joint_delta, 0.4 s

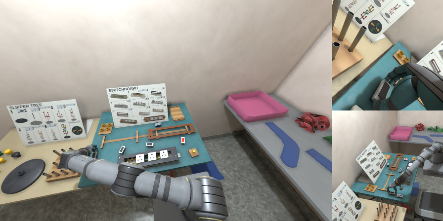R joints -73 72 -19 40 -19 56 77, 390 531 28, 0 1 -100, 100 2 0, 43, tips 13 11 105, 18 66 105, 3 67 105. Torso joints 518. Base. Head -10 44. Camera 20 146 694, 71 -13 -69, -17 -98 0

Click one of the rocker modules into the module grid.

R500486501504500508493483t503537489i499476494m501486497 B500500500
